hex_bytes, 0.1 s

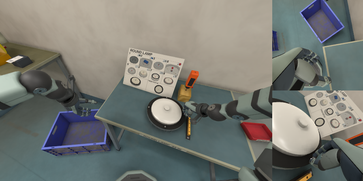R 288 539 324, -3 100 5, -24 -6 97, 1, tips 12 29 104, 13 47 106, 6 37 61, -8 34 54. L -229 453 309, 69 65 32, 64 -75 15, 56, tips 13 -5 104, 17 -74 105, 3 -74 105, -11 -74 102. Base. Camera 1455, 0 73 68, 100 0 0

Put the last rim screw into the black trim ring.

7F9802815800800800FFF8008008008008008008008008008008008008008008008008008004F6800800800800800800800800800800800800800800800
